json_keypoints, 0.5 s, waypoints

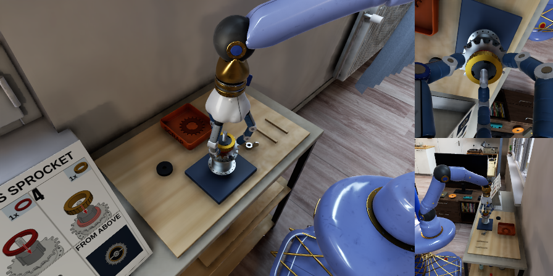R 485 84 149, 0 1 -100, -88 48 0, 57, tips 0 -37 146, 32 18 147, -32 18 146. Camera 311 477 635, 32 -58 -75, -86 -51 2
{"arm": {"points": [485.2, 83.0, 269.0, 519.0, 65.2, 148.9, 451.4, 102.2, 149.1], "thumb": [0.0, -36.7, 146.3], "index": [31.5, 18.4, 146.5], "middle": [-31.6, 18.2, 146.2]}}

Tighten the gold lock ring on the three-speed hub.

{"arm": {"points": [485.6, 82.7, 268.9, 523.6, 86.4, 148.8, 446.8, 80.4, 149.0], "thumb": [0.0, -36.1, 146.2], "index": [31.1, 17.6, 146.4], "middle": [-31.4, 18.4, 146.2]}}
